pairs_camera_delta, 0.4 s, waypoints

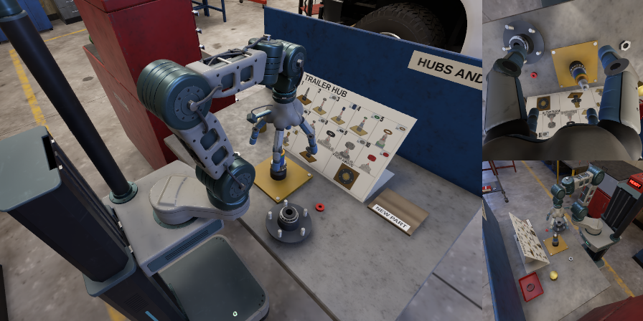R 123 -49 779, 9 70 71, 30 -70 65, 160, tips 0 -92 157, 91 0 157, 0 92 157, -91 0 157. Base. Camera 742, -8 -71 -70

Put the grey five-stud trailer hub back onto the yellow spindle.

position x=+6 y=+79 z=-60 rotation rx=-0.3 ry=+0.0 rz=+0.0 index index_x=+1 index_y=+0 index_z=+0 middle middle_x=+0 middle_y=+0 middle_z=+0 ring ring_x=-1 ring_y=+0 ring_z=+0 | base forward=+0 left=+0 turn_left=+0.0
